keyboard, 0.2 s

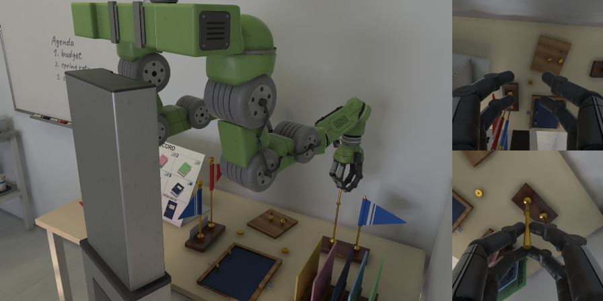R 404 548 1098, 0 100 -1, 96 0 29, 2, tips 18 -9 147, 18 9 147, -18 5 146, -18 -7 146. L 124 481 1343, 0 100 0, 88 0 -47, 34, tips 18 25 147, 18 -25 146, -18 -25 146, -18 25 146. Base. Camera 815, 1 36 93, 100 -2 0

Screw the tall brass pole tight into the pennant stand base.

R> a4 s1 e12 x2
